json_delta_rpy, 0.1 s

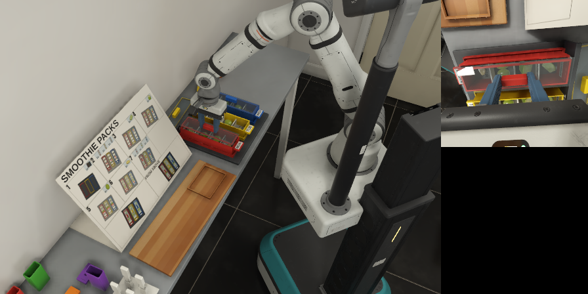R 343 391 938, 0 1 -100, 76 65 0, 43. Base. Camera -616 748 2003, 61 -25 -75, -38 -92 0

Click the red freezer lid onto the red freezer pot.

{"arm": {"position": {"x": 0.2, "y": -0.2, "z": -1.4}, "grip": 0.27}}
